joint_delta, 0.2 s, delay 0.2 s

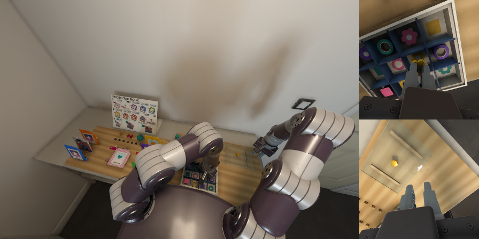R joints 25 48 -7 107 0 31 15, 443 -367 1025, 1 0 -100, -64 -77 0, 20. L joints -49 42 32 93 0 12 18, 299 -87 906, 1 -1 -100, -52 -85 0, 10. Torso joints 836. Base. Camera 20 14 1711, 65 14 -74, 21 -98 0

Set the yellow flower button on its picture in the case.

L501511503493497494592490 B500500500
